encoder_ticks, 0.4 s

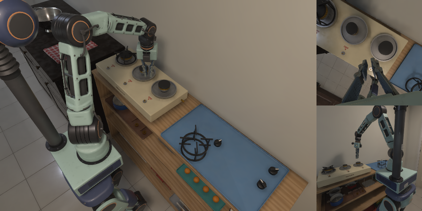R joints -53 17 -41 105 18 58 -40, 471 167 225, 8 9 -99, 70 -71 -1, 15. Torso joints 405. Base. Camera -72 -527 980, 43 49 -76, 75 -66 1
1442,2246,1581,3240,2254,2702,1595,15,405,0,0,2048

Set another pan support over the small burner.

1501,2196,1527,3311,2216,2697,1489,15,405,0,0,2048
